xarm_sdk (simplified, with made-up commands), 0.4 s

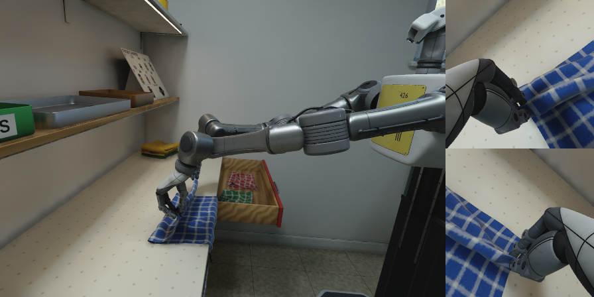R 823 -119 913, -26 0 -97, 97 1 -26, 0, tips 17 41 134, 25 55 136, 7 55 136, -12 51 132. L 832 166 905, -25 0 -97, -97 0 25, 0, tips 18 -44 133, 24 -59 135, 6 -60 134, -11 -56 131. Base. Camera 684 870 1313, 2 -96 -26, -100 -4 7
right.set_servo_cartesian([823.0, -119.3, 912.8, -165.1, 0.1, 90.5])
right.set_gripper_position(0)
right.move_thumb(16.9, 40.7, 134.2)
right.move_index(24.6, 55.3, 135.6)
right.move_middle(6.8, 55.2, 136.0)
right.move_ring(-11.5, 51.2, 131.6)
left.set_servo_cartesian([832.2, 166.4, 905.1, 165.2, 0.1, -90.1])
left.set_gripper_position(0)
left.move_thumb(17.5, -43.6, 132.6)
left.move_index(24.1, -58.7, 134.6)
left.move_middle(6.1, -59.6, 134.3)
left.move_ring(-11.4, -55.9, 131.3)
base.move(0.0, 0.0, 0.0)

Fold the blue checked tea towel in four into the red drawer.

right.set_servo_cartesian([790.7, -119.5, 894.8, -157.0, -0.3, 90.4])
right.move_thumb(17.9, 52.4, 131.1)
right.move_index(22.9, 47.3, 132.5)
right.move_middle(6.4, 50.5, 133.9)
left.set_servo_cartesian([802.7, 165.8, 888.7, 157.2, 0.1, -90.1])
left.move_thumb(17.6, -49.6, 130.5)
left.move_index(23.3, -54.6, 132.9)
left.move_middle(6.1, -58.3, 133.8)
left.move_ring(-11.4, -56.5, 131.3)
base.move(-0.2, -0.2, 0.0)
